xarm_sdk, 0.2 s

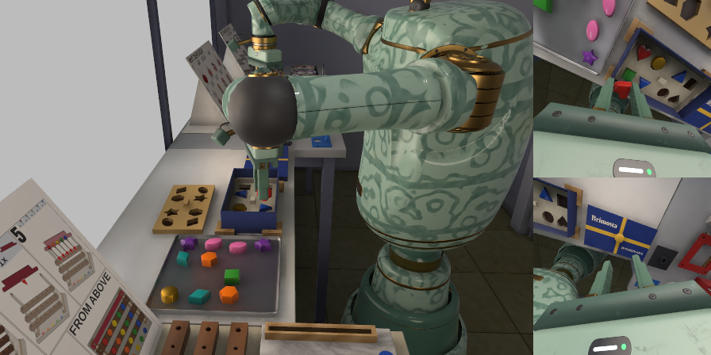R 380 -281 1072, 0 0 -100, 50 -87 0, 36. L 376 85 959, 0 0 -100, 26 -97 0, 29. Base. Camera 332 873 1367, 4 -90 -43, -100 -3 -1
right.set_servo_cartesian([379.9, -281.2, 1072.0, 179.9, -0.3, 29.7])
right.set_gripper_position(276)
left.set_servo_cartesian([375.6, 85.5, 959.2, -179.9, -0.2, 14.9])
left.set_gripper_position(222)
base.move(0.0, 0.0, 0.0)

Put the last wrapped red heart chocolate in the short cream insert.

right.set_servo_cartesian([379.9, -281.3, 1071.9, 180.0, -0.3, 29.7])
left.set_servo_cartesian([375.1, 35.4, 958.9, -180.4, -0.2, 22.0])
left.set_gripper_position(150)
base.move(-0.1, 0.0, 0.0)
